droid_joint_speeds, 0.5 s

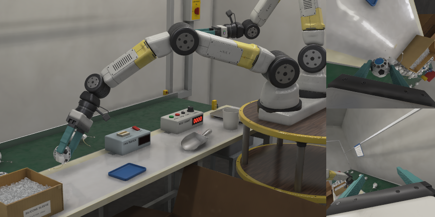R joints -19 8 -10 143 137 58 16, 553 71 429, 69 72 -7, 72 -69 -3, 110. L joints 48 60 0 59 129 -34 9, 548 815 82, 4 59 -81, -37 76 53, 62. Camera -729 1814 695, 62 -74 -27, -77 -64 1

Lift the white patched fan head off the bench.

[-0.07, 0.23, 0.04, -0.15, -0.24, 0.07, -0.32, 0.17, -0.12, -0.32, -0.26, 0.64, -0.41, 0.58, -0.06, 0.53]
